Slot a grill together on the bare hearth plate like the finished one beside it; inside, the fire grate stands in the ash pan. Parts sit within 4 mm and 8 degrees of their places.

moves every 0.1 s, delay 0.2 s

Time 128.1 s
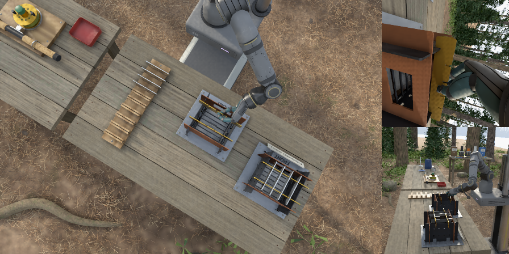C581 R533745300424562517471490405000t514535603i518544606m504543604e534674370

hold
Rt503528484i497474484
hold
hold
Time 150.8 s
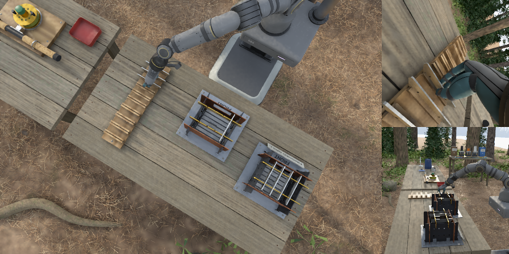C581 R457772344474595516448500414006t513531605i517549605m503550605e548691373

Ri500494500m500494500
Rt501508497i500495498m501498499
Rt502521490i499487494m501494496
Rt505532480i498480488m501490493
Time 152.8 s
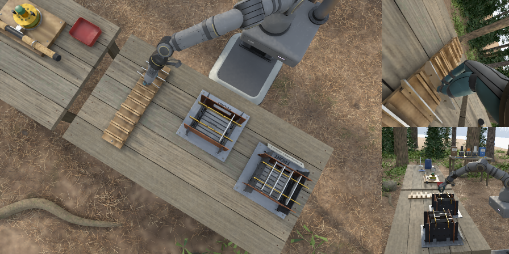C581 R457767343473595516448500415000t514536604i516545605m505545605e550689373

R523470486497486500500
R531460482496481500500e518470509
R536453478495478500500t502526487i500482491m499491495
R539451477495476500500t503529484i500480489m499490494
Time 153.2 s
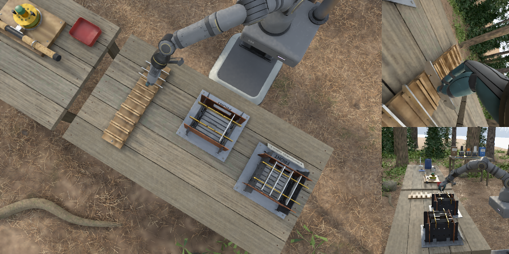C581 R461761341472595512457498410000t514536604i516545605m505545605e552685374

R539454476495476500500t503532481i499478488m500489494
R539459477496476500500t504533480i498477487
R539468476497476500500
R538476475498475500500i498478488m499488494
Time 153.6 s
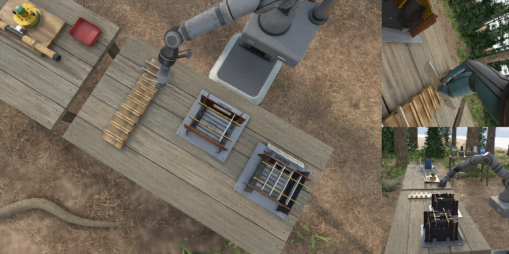C581 R474746333469595498482493402000t514536604i518545605m504545605e559674378

R537485475499475500500
R537491474499475499500
R537496475499476499500t502531482i498480489m497488493
R537498474500476499500t501524488i499484493m497491495
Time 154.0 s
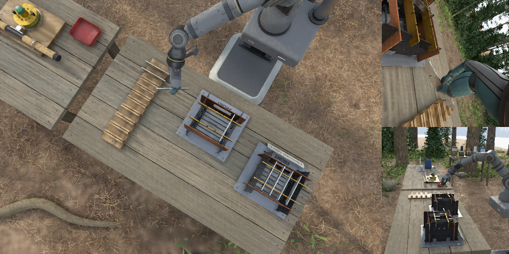C581 R486738324471595488510491401000t514536604i518544605m508544605e563669380

R536499474500475500500i499484492m498491495
R536499474500475500500m501493496
R537499474500475500500i500482491e502505489
R537499475500476499500
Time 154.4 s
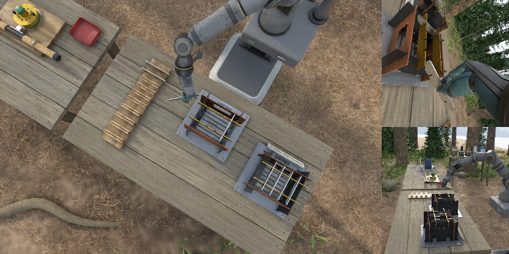C581 R499737315476595480537490408000t513536604i516545605m504544605e564669380

R537499474500476499500
R536499474500476499500i499483492m500492496
R536499474500475500500
R536499474500475500500
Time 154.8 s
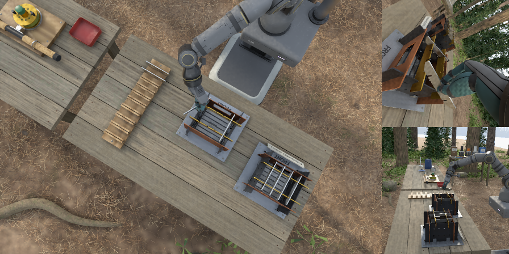C581 R511737306483595474561490421000t513536604i518545605m504545605e565671376

R536499474500475500500
R535500475500477499500
R530505479500480499500
R523508483499485499500
